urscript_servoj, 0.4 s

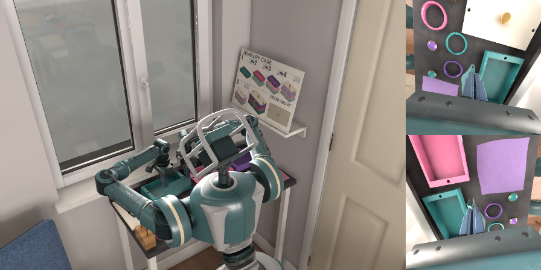R joints 106 27 -101 100 -76 84 157, 438 -73 135, 0 0 -100, -100 -8 0, 2. L joints 98 24 -91 100 98 -91 -10, 433 55 134, 0 1 -100, 100 7 0, 2. Torso joints 259. Base. Camera -839 611 1240, 73 -44 -52, -53 -85 -2
servoj([1.8558, 0.4647, -1.7658, 1.7491, -1.3270, 1.4630, 2.7382]) # right
rq_move(250) # right
servoj([1.7150, 0.4232, -1.5924, 1.7390, 1.7053, -1.5956, -0.1815]) # left
rq_move(251) # left
set_torso([0.259])
set_base([0.000, 0.000, 0.0000])

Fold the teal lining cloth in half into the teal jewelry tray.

servoj([1.8521, 0.4624, -1.7684, 1.7444, -1.3308, 1.4615, 2.7348]) # right
rq_move(255) # right
servoj([1.7116, 0.4229, -1.5949, 1.7361, 1.7013, -1.5939, -0.1842]) # left
rq_move(253) # left
set_base([0.000, 0.000, 0.0004])
